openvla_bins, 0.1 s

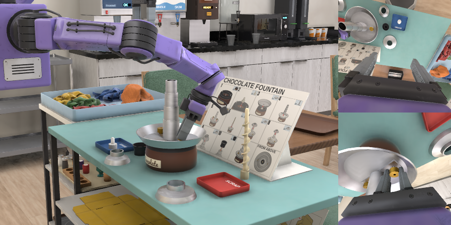R 42 73 1514, -42 89 20, 3 23 -97, 25. L -93 -324 1718, 0 97 23, -53 -19 83, 94. Base. Camera 537, 0 -97 -23

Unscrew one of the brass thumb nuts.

128 128 128 128 160 135 98 128 128 128 128 128 128 255 128 128 128
